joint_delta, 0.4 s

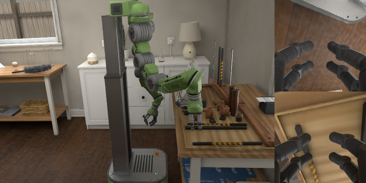R joints 56 9 33 71 123 155 -19, 364 -552 853, 10 11 -99, 15 98 13, 27, tips 18 -21 146, 18 22 147, -18 22 146, -18 -22 147. L joints 49 -18 8 50 144 67 144, 75 289 459, -35 -2 -93, -88 -33 34, 20, tips 18 18 146, 18 -18 146, -18 -18 146, -18 18 146. Torso joints 694. Base. Camera 204 -1657 1402, -10 94 -31, 99 9 -5

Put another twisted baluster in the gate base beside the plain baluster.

R502505495497504496501499t500500500i500500500m500500500r500500500 L495496501503500502504500t500500500i500500500m500500500r500500500 B501509500
